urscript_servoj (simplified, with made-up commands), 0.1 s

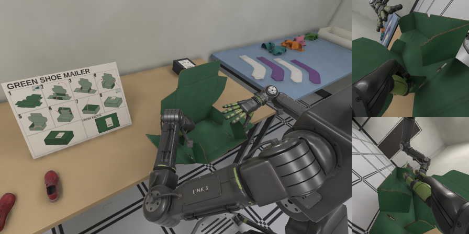R joints 9 37 -15 107 99 -72 -79, 378 -121 872, 16 49 -85, -11 87 48, 48, tips 69 88 86, 34 145 94, 6 157 98, -23 148 93, -49 124 82. L joints 30 38 -39 105 65 -65 -57, 463 123 836, 34 1 -94, -2 100 0, 0, tips 16 -40 123, 17 -51 125, 6 -45 63, -10 -43 56, -22 -42 51. Torso joints 432. Base. Camera -10 579 1516, 57 -49 -66, -57 -81 12
right: servoj([0.1653, 0.6489, -0.2682, 1.8615, 1.7335, -1.2514, -1.3704])
right: rq_move(127)
right: set_thumb([0.069, 0.088, 0.086])
right: set_index([0.034, 0.145, 0.094])
right: set_middle([0.006, 0.157, 0.098])
right: set_ring([-0.023, 0.148, 0.093])
right: set_little([-0.049, 0.124, 0.082])
left: servoj([0.5189, 0.6630, -0.6845, 1.8312, 1.1381, -1.1363, -0.9889])
left: rq_move(255)
left: set_thumb([0.016, -0.040, 0.123])
left: set_index([0.017, -0.051, 0.125])
left: set_middle([0.006, -0.045, 0.063])
left: set_ring([-0.010, -0.043, 0.056])
left: set_little([-0.022, -0.042, 0.051])
set_torso([0.432])
set_base([0.000, 0.000, 0.0000])

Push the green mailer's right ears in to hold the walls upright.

right: servoj([0.1181, 0.6125, -0.2390, 1.7662, 1.8155, -1.2859, -1.6016])
right: rq_move(126)
right: set_index([0.035, 0.146, 0.093])
right: set_little([-0.050, 0.124, 0.082])
left: servoj([0.5208, 0.6570, -0.6899, 1.8129, 1.1400, -1.1374, -0.9981])
left: set_thumb([0.019, -0.075, 0.103])
left: set_index([0.027, -0.008, 0.093])
left: set_ring([-0.011, -0.042, 0.056])
set_base([0.000, 0.000, 0.0001])
